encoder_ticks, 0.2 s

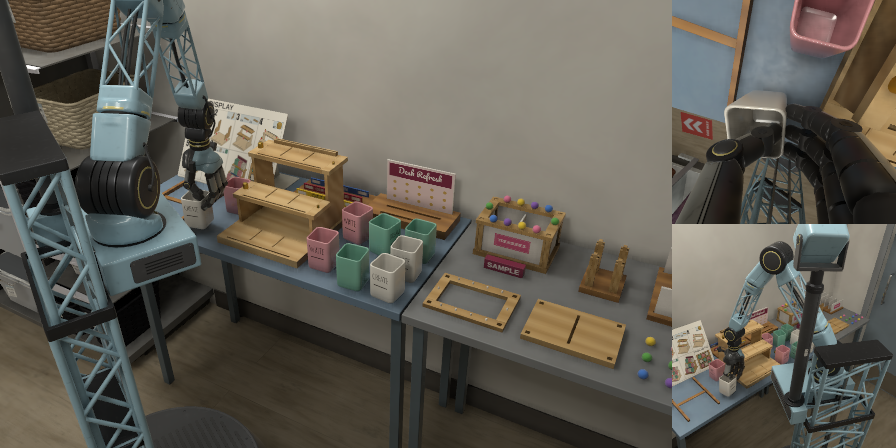R joints -49 32 2 130 6 18 92, 362 387 115, -4 4 -100, 67 -74 -5, 0, tips 0 -13 175, 30 10 177, 0 9 178, -30 8 178. Torso joints 598. Base. Camera -137 -1249 1020, 43 74 -52, 85 -52 -3
1496,2417,2071,3521,2120,2251,3093,0,0,-13,175,30,10,177,0,9,178,-30,8,178,598,0,0,2048

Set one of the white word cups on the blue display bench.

1499,2428,2074,3519,2120,2242,3087,0,0,11,163,30,-2,172,0,-3,173,-30,-5,172,598,0,0,2048
